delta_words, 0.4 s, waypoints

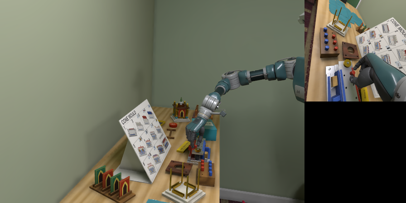R 233 532 1297, 1 100 0, -79 1 -61, 11, tips 15 29 124, 15 66 126, 7 44 71, -10 40 64, -22 40 57. Base. Camera 617, 1 24 97, 100 -3 0

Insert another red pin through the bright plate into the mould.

R right 1 up 20 near 50 cw 1t500500500i500500500m500500502r500500501l500500501 B500500500
